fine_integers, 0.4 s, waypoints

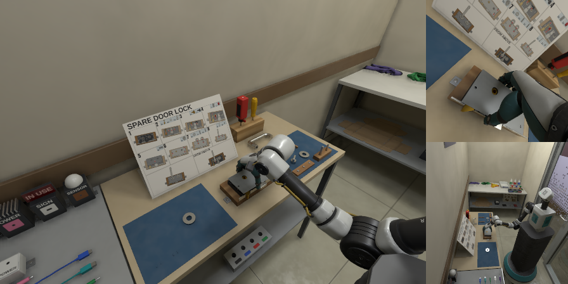R 539 -262 850, -5 2 -100, 96 -26 -6, 85, tips 15 -3 125, 21 97 125, 4 98 125, -12 97 121, -27 94 107. Base. Camera 288 238 1452, 51 -60 -61, -77 -63 -3
53850,-26222,85034,-24537,-18811,480,8529,1458,-266,12454,2103,9723,12502,362,9803,12510,-1220,9704,12058,-2746,9435,10725,0,0,0

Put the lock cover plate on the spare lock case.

53569,-26194,84434,-24502,-18785,505,7045,1451,781,12566,2090,8807,12634,365,9562,12542,-1224,9356,12105,-2725,9393,10716,2,-20,0
